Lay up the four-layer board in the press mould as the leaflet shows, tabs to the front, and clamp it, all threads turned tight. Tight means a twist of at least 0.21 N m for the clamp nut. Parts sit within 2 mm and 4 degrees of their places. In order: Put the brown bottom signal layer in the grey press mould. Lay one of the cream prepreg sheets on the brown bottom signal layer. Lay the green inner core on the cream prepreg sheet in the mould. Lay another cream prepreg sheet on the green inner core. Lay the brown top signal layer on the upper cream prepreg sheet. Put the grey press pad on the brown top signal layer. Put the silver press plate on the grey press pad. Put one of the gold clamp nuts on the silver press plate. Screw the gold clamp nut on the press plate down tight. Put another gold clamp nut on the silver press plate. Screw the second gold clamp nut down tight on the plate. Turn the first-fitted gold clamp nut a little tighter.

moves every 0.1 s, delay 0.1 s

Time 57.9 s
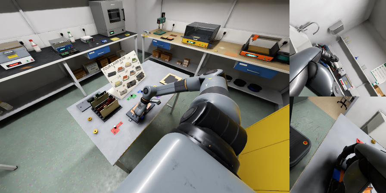C547 R494660341503600506429506430019t517522607i526571609m506544575r487540567e575566328 L364552179480485597598500520096t517513622i529394623m506393625r482393621e467615152 E456547

R500502500
R500503500
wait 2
Rt500503500i500498500
Rt500505500i499496500
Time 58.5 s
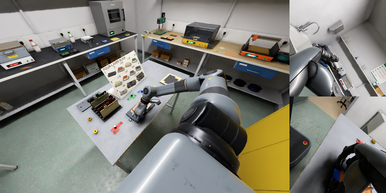C547 R494660341503600506428506430019t517522607i526570608m506544575r487540567e575567329 L364552179480485597598500520096t517513622i529394623m506393625r482393621e467615152 E456547

hold
Ri500496501
Rt500502500i500496501
Rt500502500i500496501
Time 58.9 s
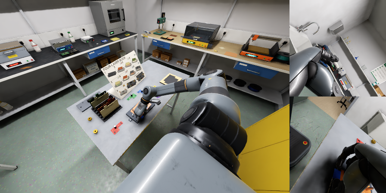C547 R494660341503600506428506430012t517526608i526565608m506544575r487540567e575567329 L364552179480485597598500520096t517513622i529394623m506393625r482393621e467615152 E456547

Rt500497500i500496501
Ri500496501
Ri500496500
Rt500501500i500499500
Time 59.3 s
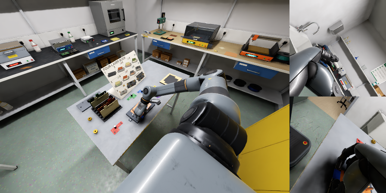C547 R494660341503600506428506430012t517524608i525561609m506544575r487540567e575567329 L364552179480485597598500520096t517513622i529394623m506393625r482393621e467615152 E456547

Rt500504499i500498499m500500499r500500499
Rt500505499i500498499m500500497r500500497
Rt500504499i500497499
Rt500503499i499496498m500500497r500500497
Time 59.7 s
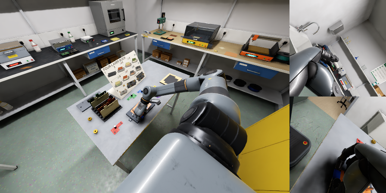C547 R494660341503600506428506430009t517527607i525561609m506544573r487540564e575567329 L364552179480485597598500520096t517513622i529394623m506393625r482393621e467615152 E456547

Rm500500497r500500497
Rm500500497
Rm500500497r500501498
hold
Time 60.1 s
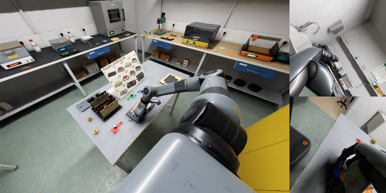C547 R494660341503600506428506430008t517528607i525562609m506544568r487541561e575567329 L364552179480485597598500520096t517513622i529394623m506393625r482393621e467615152 E456547

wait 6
R500500500499501500500
R500498500498501501500
R500496500498500502500
R500495500498500502500i500494497m500500499r500500499
